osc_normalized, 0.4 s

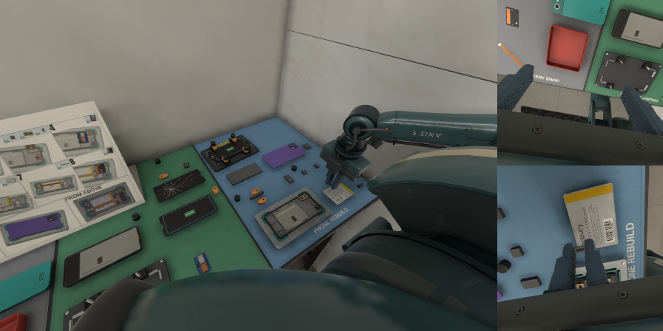R 274 -446 50, 0 -1 -100, -100 0 0, 13. L 356 326 273, 0 0 -100, 0 -100 0, 110. Base. Head -32 45. Camera 98 -43 483, 60 -37 -71, -53 -85 0

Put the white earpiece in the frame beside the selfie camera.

[-0.038, 0.385, -0.026, 0.000, 0.000, 0.000, 0.83, 0.000, 0.000, 0.000, 0.000, 0.000, 0.000, -1.00, 0.000, 0.000, 0.000, 0.000, 0.000]
